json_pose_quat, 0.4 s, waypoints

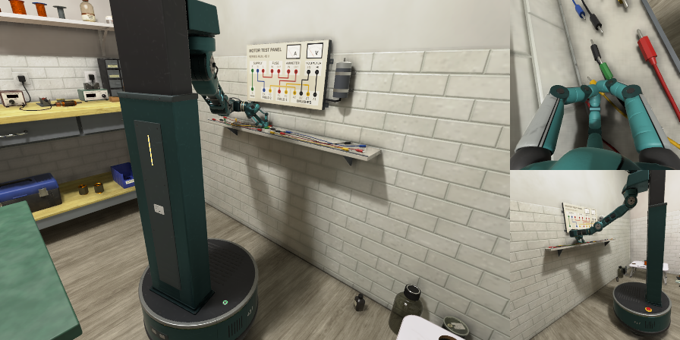R 636 -8 819, 15 -74 -65, -13 64 -76, 0, tips 0 -2 146, 9 5 151, -10 6 151. Base. Camera -708 -665 1133, 82 44 -37, 48 -88 1
{"arm": {"position": [0.636, -0.008, 0.819], "rotation": [0.041, -0.090, 0.905, -0.414], "gripper": 0.000, "thumb": [0.000, -0.002, 0.146], "index": [0.009, 0.005, 0.151], "middle": [-0.010, 0.006, 0.151]}, "base": [0.000, 0.000, 0.000]}

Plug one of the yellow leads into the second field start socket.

{"arm": {"position": [0.608, 0.021, 0.881], "rotation": [0.195, -0.066, 0.886, -0.415], "gripper": 0.008, "thumb": [0.000, 0.005, 0.142], "index": [-0.015, -0.009, 0.133], "middle": [0.014, -0.008, 0.134]}}
